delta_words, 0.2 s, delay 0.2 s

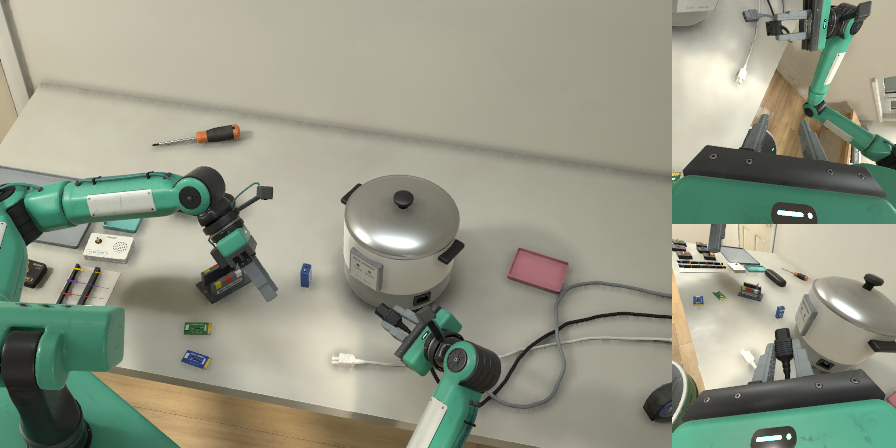R 119 1365 1010, -55 40 74, 62 -40 68, 25. L -101 1293 1018, 57 64 -52, 3 -65 -76, 45. Base. Camera 1511, 1 74 67, 100 -1 0

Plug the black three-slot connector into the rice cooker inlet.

R right 61 up 3 away 25 tipnear 11 cw 13 tipleft 5 close 25 L right 0
